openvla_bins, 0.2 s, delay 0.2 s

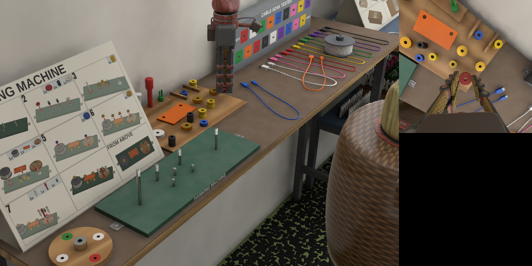R 68 -139 1612, 0 86 51, -1 -51 86, 31. Base. Camera 761, 0 -86 -51

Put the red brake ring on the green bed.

127 128 128 128 128 128 0 128 128 128
